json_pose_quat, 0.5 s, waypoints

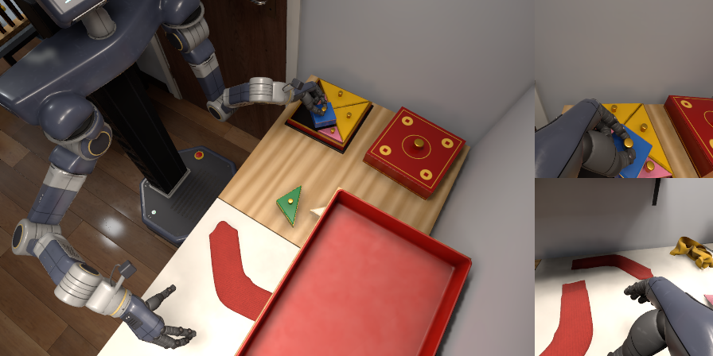R 500 -421 930, 28 50 -82, 87 -50 0, 96, tips 15 -12 123, 21 106 124, 4 106 125, -13 107 122, -28 104 102. L 504 298 894, 70 8 -71, 11 -99 0, 4, tips 15 -33 124, 16 -58 125, 6 -44 68, -10 -41 60, -21 -40 54. Base. Camera 744 -362 1806, -26 35 -90, 85 53 -4
{"right": {"position": [0.500, -0.421, 0.930], "rotation": [0.151, -0.827, -0.476, -0.259], "gripper": 0.096, "thumb": [0.015, -0.012, 0.123], "index": [0.021, 0.106, 0.124], "middle": [0.004, 0.106, 0.125], "ring": [-0.013, 0.107, 0.122], "little": [-0.028, 0.104, 0.102]}, "left": {"position": [0.504, 0.298, 0.894], "rotation": [0.022, -0.922, -0.050, -0.383], "gripper": 0.004, "thumb": [0.015, -0.033, 0.124], "index": [0.016, -0.058, 0.125], "middle": [0.006, -0.044, 0.068], "ring": [-0.010, -0.041, 0.060], "little": [-0.021, -0.040, 0.054]}, "base": [0.000, 0.000, 0.000]}

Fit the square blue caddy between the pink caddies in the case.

{"right": {"position": [0.500, -0.422, 0.930], "rotation": [0.151, -0.826, -0.476, -0.260]}, "left": {"position": [0.504, 0.315, 0.882], "rotation": [0.026, -0.920, -0.063, -0.385], "gripper": 0.000, "thumb": [0.016, -0.037, 0.123], "index": [0.017, -0.054, 0.124]}}
